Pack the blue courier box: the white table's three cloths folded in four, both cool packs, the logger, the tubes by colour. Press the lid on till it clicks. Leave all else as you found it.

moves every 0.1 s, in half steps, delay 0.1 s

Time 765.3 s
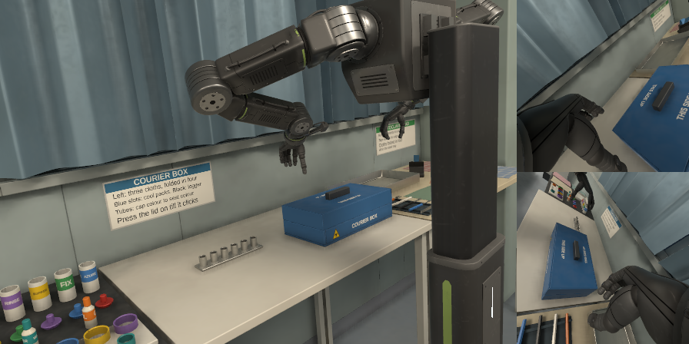C511 R624548610500600500400500506032t513517605i518562605m504562605r489562602l477563592e688453577 L525556543510598517528514405080t512508603i518416606m503412605r489411602l477414587e472492467

hold
hold
hold
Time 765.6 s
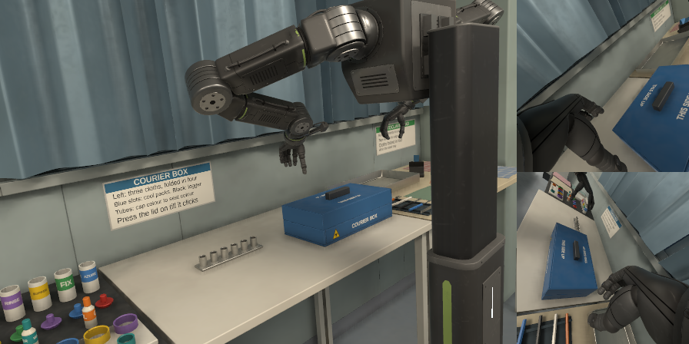C511 R624548610500600500400500506032t513517605i518562605m504562605r489562602l477563592e688453577 L525556544510598517528514405080t512508603i518416606m503412605r489411602l477414587e472492467

done
